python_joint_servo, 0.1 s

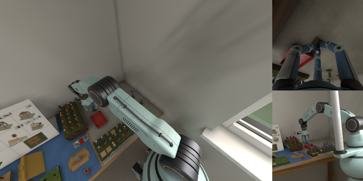R joints -15 55 57 -6 64 93, 605 150 33, -5 -8 -100, 25 -97 6, 12, tips 0 -12 146, 14 8 146, -11 7 147. Torso joints 268. Base. Head -41 46. Camera 34 157 698, 53 -46 -72, -65 -76 0
arm.servo_j([-0.259, 0.967, 0.999, -0.108, 1.111, 1.625])
arm.gripper.move(0.012)
arm.move_thumb(0.000, -0.012, 0.146)
arm.move_index(0.014, 0.008, 0.146)
arm.move_middle(-0.011, 0.007, 0.147)
torso.move(0.268)
base.move(0.000, 0.000, 0.000)
head.move(-0.713, 0.801)

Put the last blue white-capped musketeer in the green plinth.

arm.gripper.move(0.007)
arm.move_thumb(0.000, -0.013, 0.146)
arm.move_index(0.011, 0.006, 0.147)
arm.move_middle(-0.011, 0.006, 0.147)
